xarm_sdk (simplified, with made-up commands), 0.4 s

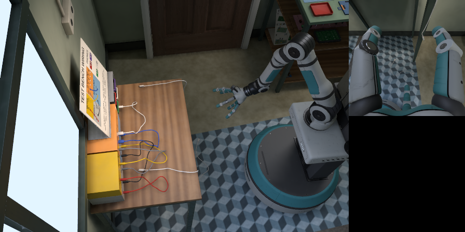R 491 -251 655, 82 2 -57, -45 -60 -66, 158, tips 0 -90 146, 85 -28 146, 53 73 147, -52 73 147, -86 -28 147. Base. Camera 878 781 2360, -5 -49 -87, -99 11 0
arm.set_servo_cartesian([490.8, -251.1, 654.8, -131.0, -28.9, -66.0])
arm.set_gripper_position(850)
arm.move_thumb(0.0, -90.2, 146.5)
arm.move_index(85.4, -27.7, 146.3)
arm.move_middle(52.7, 72.9, 147.0)
arm.move_ring(-52.4, 72.6, 147.0)
arm.move_little(-86.0, -28.1, 147.0)
base.move(0.0, 0.0, 0.0)

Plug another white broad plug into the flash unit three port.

arm.set_servo_cartesian([491.2, -250.9, 646.4, -131.0, -29.0, -66.0])
arm.move_index(86.1, -27.4, 146.4)
arm.move_middle(52.7, 73.0, 147.0)
arm.move_ring(-52.5, 72.9, 147.0)
arm.move_little(-86.0, -27.8, 146.8)
base.move(0.2, 0.0, 0.0)
